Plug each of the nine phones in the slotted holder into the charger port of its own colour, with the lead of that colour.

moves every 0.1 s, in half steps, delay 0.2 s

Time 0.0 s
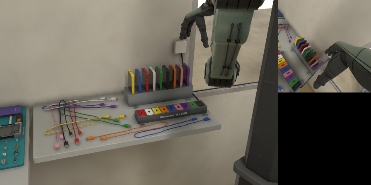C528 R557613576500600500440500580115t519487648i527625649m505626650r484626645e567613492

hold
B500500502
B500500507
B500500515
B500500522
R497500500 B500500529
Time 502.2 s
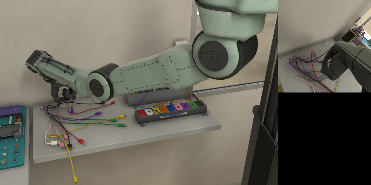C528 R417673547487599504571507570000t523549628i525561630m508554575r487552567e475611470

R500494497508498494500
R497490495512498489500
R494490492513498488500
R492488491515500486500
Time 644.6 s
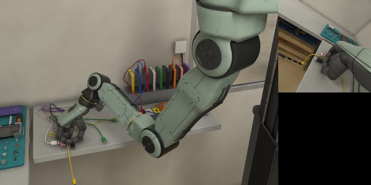C528 R433691499501599489403499477000t522548629i525563630m507552589r486549580e515653454

Rt502513491i502488493m500500498r500500498
Rt505524483i505479485m501500496r500500496
Rt506530477i506474479
R500504497m500500496r500500496
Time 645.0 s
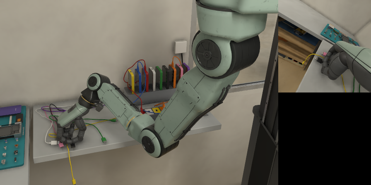C528 R433692499502599489403500477000t522549629i526563630m507552589r486549579e515653454

R500498500m500500496r500500497
R500488500m500500496r500500497
R500476500m500500496r500501497
R500470500m500500496r500501497
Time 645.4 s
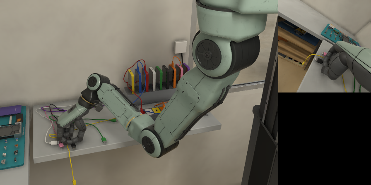C528 R433692498503599488403500477000t521550629i525562630m508552584r486549574e515653453

R500480500r500501497
Rm500500497r500501497
Rm500501497r500501497
Rr500501498
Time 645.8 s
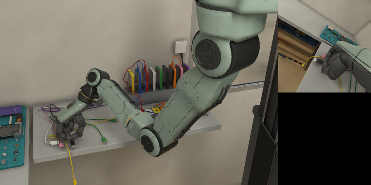C528 R433687498503599489403500477000t521550629i525562630m508552579r486550571e515652454

Rr500501498
Rr500501499
Rm500501500
hold
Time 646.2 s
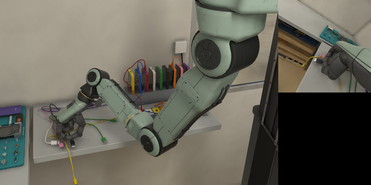C528 R433687498503599489403500477000t521550629i525562630m508553576r486551568e515652454

hold
R501494501500498500500
R503488505
R508478512500494500500
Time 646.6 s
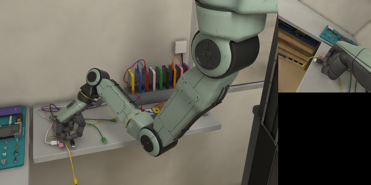C528 R433687498503599489403500477000t521550629i525562630m508554576r486552567e515652454

R512470519500492500500
R520460529500488500500
R525450538501486501500
R531450549503484503500
